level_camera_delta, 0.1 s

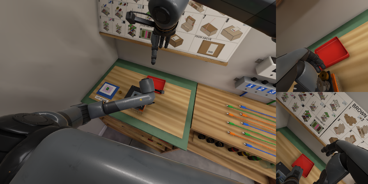R 77 258 378, 0 100 0, 27 0 96, 96, tips 17 -13 122, 29 106 123, 6 107 125, -18 107 121. L 81 606 417, 0 100 -1, -19 -1 -98, 33, tips 16 -21 123, 26 -71 125, 6 -72 125, -13 -41 60. Base. Head 16 56. Camera 712, 0 83 56, 100 0 0

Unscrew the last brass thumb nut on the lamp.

R501500500 L500499501499554499502t500501500i500499500m500500500r500501505 B500500500
